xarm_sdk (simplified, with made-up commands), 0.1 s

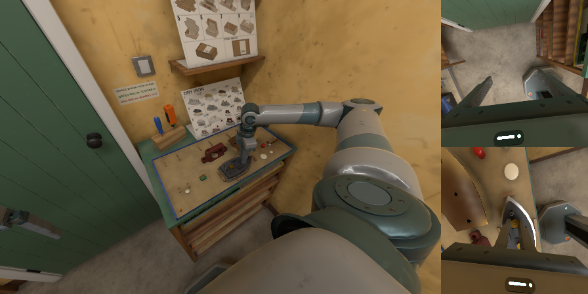R 460 -413 60, 0 0 -100, -92 40 0, 22. L 496 344 142, 0 0 -100, 0 -100 0, 128. Base. Head -34 44. Camera 123 -47 622, 59 -40 -70, -56 -83 0
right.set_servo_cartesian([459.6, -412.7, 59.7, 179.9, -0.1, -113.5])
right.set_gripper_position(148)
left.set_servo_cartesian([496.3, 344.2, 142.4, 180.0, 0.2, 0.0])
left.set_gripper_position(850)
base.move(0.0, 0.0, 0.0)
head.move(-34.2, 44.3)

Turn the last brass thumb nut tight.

right.set_servo_cartesian([461.2, -414.0, 59.7, 179.8, -0.1, -147.5])
right.set_gripper_position(88)
left.set_servo_cartesian([496.2, 344.5, 142.4, 180.0, 0.1, 0.0])
base.move(-0.1, 0.0, 0.0)
